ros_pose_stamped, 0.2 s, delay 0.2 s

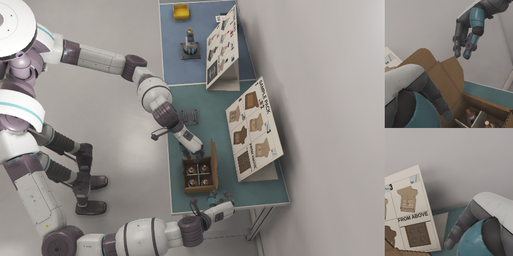R 823 -447 159, 9 79 -61, 99 -15 -5, 6, tips 21 39 153, 24 77 155, 9 54 92. L 727 -266 146, 7 -12 -99, -83 54 -13, 6, tips 21 -39 153, 24 -77 155, 9 -54 92. Base. Camera 659 -893 1393, 6 53 -84, 100 -10 0
right_pose: {position: {x: 0.8233, y: -0.4466, z: 0.1593}, orientation: {x: -0.688, y: -0.576, z: -0.321, w: 0.303}}
right_gripper: {position: 0.0064}
right_thumb: {thumb_x: 0.0211, thumb_y: 0.0390, thumb_z: 0.1530}
right_index: {index_x: 0.0238, index_y: 0.0773, index_z: 0.1550}
right_middle: {middle_x: 0.0088, middle_y: 0.0542, middle_z: 0.0924}
left_pose: {position: {x: 0.7271, y: -0.2658, z: 0.1463}, orientation: {x: -0.476, y: 0.876, z: -0.071, w: 0.003}}
left_gripper: {position: 0.0059}
left_thumb: {thumb_x: 0.0211, thumb_y: -0.0391, thumb_z: 0.1532}
left_index: {index_x: 0.0238, index_y: -0.0766, index_z: 0.1547}
left_middle: {middle_x: 0.0089, middle_y: -0.0543, middle_z: 0.0920}
base: {forward: 0.0000, left: 0.0000, turn_left: 0.000}

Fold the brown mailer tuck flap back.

right_pose: {position: {x: 0.8235, y: -0.4467, z: 0.1603}, orientation: {x: -0.688, y: -0.576, z: -0.321, w: 0.303}}
right_gripper: {position: 0.0065}
right_thumb: {thumb_x: 0.0212, thumb_y: 0.0391, thumb_z: 0.1538}
right_index: {index_x: 0.0238, index_y: 0.0779, index_z: 0.1551}
right_middle: {middle_x: 0.0088, middle_y: 0.0542, middle_z: 0.0925}
left_pose: {position: {x: 0.7331, y: -0.2676, z: 0.2003}, orientation: {x: -0.590, y: 0.798, z: -0.110, w: -0.050}}
left_gripper: {position: 0.0067}
left_thumb: {thumb_x: 0.0215, thumb_y: -0.0385, thumb_z: 0.1531}
left_index: {index_x: 0.0233, index_y: -0.0766, index_z: 0.1546}
left_middle: {middle_x: 0.0089, middle_y: -0.0544, middle_z: 0.0922}
base: {forward: 0.0000, left: -0.0001, turn_left: 0.000}
